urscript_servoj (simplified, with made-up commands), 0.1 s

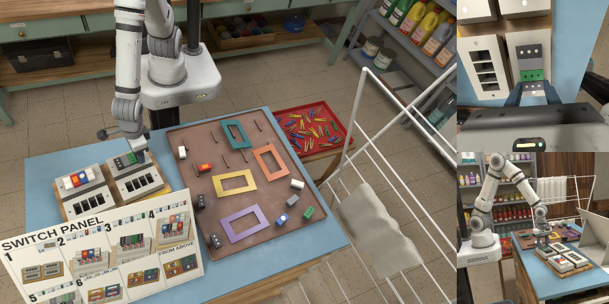R joints 27 22 126 0 32 52, 428 -190 915, 0 0 -100, -98 -18 0, 44. Torso joints 505. Base. Camera 1052 -190 1779, -51 28 -81, 35 93 10
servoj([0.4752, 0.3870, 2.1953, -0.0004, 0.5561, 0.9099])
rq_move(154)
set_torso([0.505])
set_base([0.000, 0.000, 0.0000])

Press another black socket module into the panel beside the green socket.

servoj([0.4741, 0.3811, 2.1968, 0.0003, 0.5663, 0.9105])
rq_move(175)
set_base([0.000, 0.000, -0.0001])
